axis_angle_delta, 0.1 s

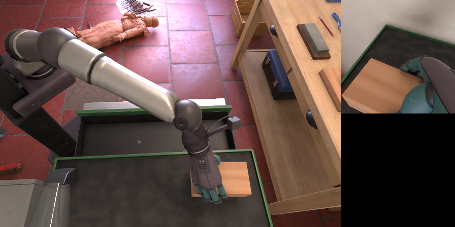R 171 -794 1057, 33 -31 -89, -71 -70 -3, 84, tips 16 -2 125, 20 98 125, 4 97 126, -13 97 122, -28 105 102. Camera -33 -761 1672, 38 30 -88, 67 -75 3

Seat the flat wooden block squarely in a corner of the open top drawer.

position: 4.4 3.6 0.6; gripper: 7.0; thumb: -0.2 4.6 -0.5; index: 0.0 -2.6 0.1; middle: 0.1 -1.4 -0.1; ring: 0.1 -0.6 0.0; little: 0.0 -0.2 0.1
